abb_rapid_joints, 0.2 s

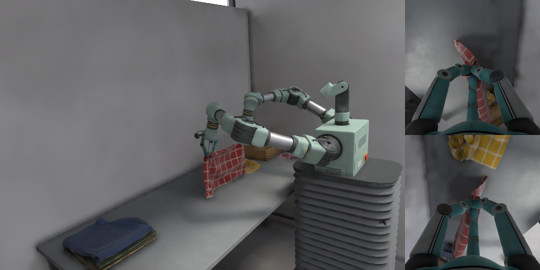R joints 121 7 -107 74 -101 94 49, 592 1 1038, 31 1 -95, -92 24 -30, 1, tips 0 -9 146, 8 2 145, -6 6 146. L joints 123 49 -108 85 -112 101 19, 584 347 1038, 31 1 -95, 91 28 30, 3, tips 0 5 147, 8 -7 146, -11 -6 143. Torso joints 253. Base. Camera -368 1459 1492, 64 -73 -24, -76 -64 -8
T_ROB_R: MoveAbsJ [121.3,7.2,-107.2,74.0,-101.1,94.1,48.9], vmax, fine, tool0;
T_ROB_R: g_MoveTo 0.8;
T_ROB_R: Set_thumb [0.0,-8.7,146.4];
T_ROB_R: Set_index [7.7,2.3,144.6];
T_ROB_R: Set_middle [-5.6,6.2,145.7];
T_ROB_L: MoveAbsJ [123.0,49.2,-108.2,85.4,-111.7,101.3,19.2], vmax, fine, tool0;
T_ROB_L: g_MoveTo 2.9;
T_ROB_L: Set_thumb [0.0,4.7,147.0];
T_ROB_L: Set_index [8.0,-7.3,146.1];
T_ROB_L: Set_middle [-11.4,-5.7,143.2];
Set_torso [253.3];
Set_base [0.0,0.0,0.0];

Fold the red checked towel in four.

T_ROB_R: MoveAbsJ [120.9,9.0,-106.5,80.8,-100.7,94.3,53.5], vmax, fine, tool0;
T_ROB_R: g_MoveTo 44.1;
T_ROB_R: Set_thumb [0.0,23.6,121.2];
T_ROB_R: Set_index [-29.3,-17.1,108.6];
T_ROB_R: Set_middle [29.6,-17.2,107.4];
T_ROB_L: MoveAbsJ [123.2,52.3,-108.8,92.0,-111.8,102.8,21.7], vmax, fine, tool0;
T_ROB_L: g_MoveTo 41.6;
T_ROB_L: Set_thumb [0.0,-29.3,119.9];
T_ROB_L: Set_index [-28.9,17.2,107.4];
T_ROB_L: Set_middle [20.1,11.6,115.0];
Set_base [0.0,-0.1,0.0];
